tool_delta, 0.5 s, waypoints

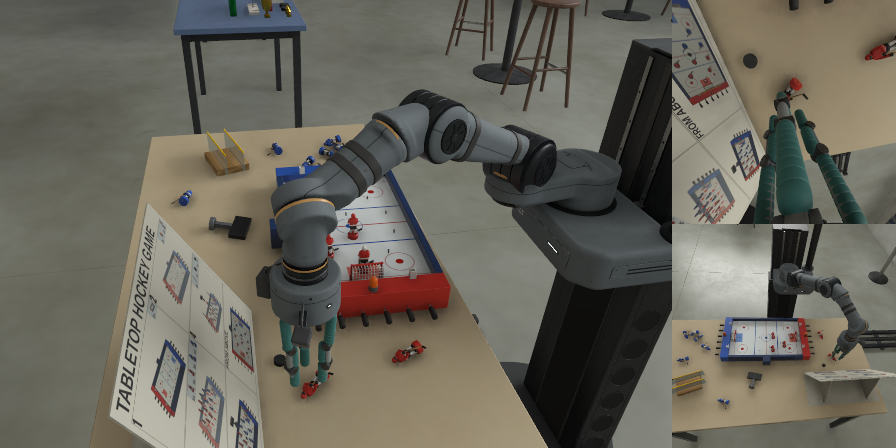R -36 679 605, 0 100 0, 74 0 67, 35. Base. Camera 739, 1 55 83, 100 -1 0

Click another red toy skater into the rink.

R502499543499500500500 B500500500
